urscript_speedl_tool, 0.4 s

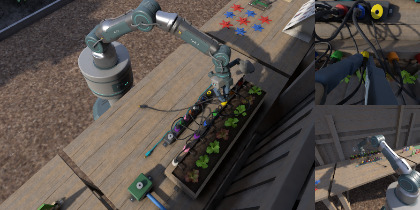R 348 873 562, 28 92 -29, 83 -7 55, 13. Base. Camera 987, -1 86 51, 100 1 0

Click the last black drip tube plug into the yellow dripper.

speedl(in_tool([0.000, -0.001, -0.012, -0.01, 0.00, 0.01]), a=5)
rq_move(173)
set_base([0.000, 0.000, 0.000])
